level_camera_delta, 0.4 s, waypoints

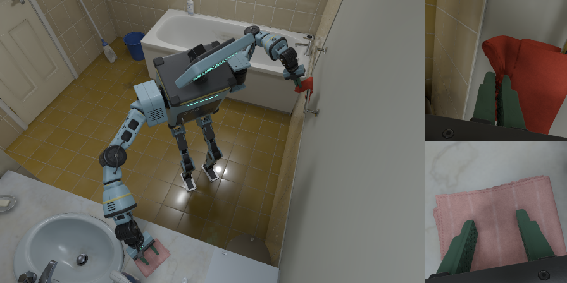R -274 1220 205, 36 87 -35, -69 0 -72, 46. L 513 994 1099, 49 85 -17, 81 -52 -27, 4. Camera 2039, 0 82 57, 100 0 0

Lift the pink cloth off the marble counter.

R500504500501500501501 L501500500500500500496
